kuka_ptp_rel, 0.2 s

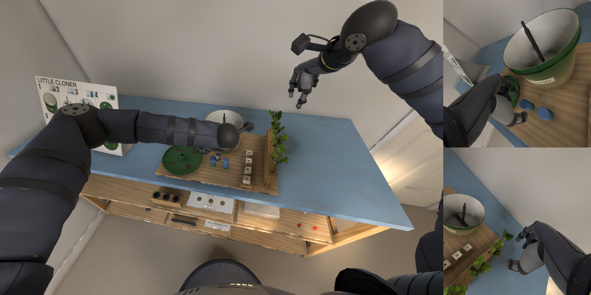R joints 89 57 -61 109 70 -92 46, 547 -269 305, 0 0 -100, 100 -1 0, 29, tips 15 16 124, 15 77 125, 6 44 74, -10 40 66, -21 39 60. L joints 91 9 -104 98 56 -95 121, 527 -1 83, 2 1 -100, -87 -49 -2, 29, tips 15 -16 125, 15 -77 126, 6 -44 74, -10 -40 66, -22 -39 60. Torso joints 702. Camera 129 -6 562, 67 -5 -74, -8 -100 0

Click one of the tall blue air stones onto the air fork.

R: PTP_REL {A1 0.06, A2 -0.04, A3 0.01, A4 0.09, A5 0.00, A6 -0.10, A7 0.09}
R: GRIP(29.5)
L: PTP_REL {A1 -0.35, A2 -0.06, A3 -0.21, A4 0.00, A5 -0.35, A6 0.12, A7 0.27}
L: GRIP(27.1)
L: SET_thumb({thumb_x 0.0, thumb_y -2.5, thumb_z 0.0})
L: SET_index({index_x 0.0, index_y 3.0, index_z 0.0})
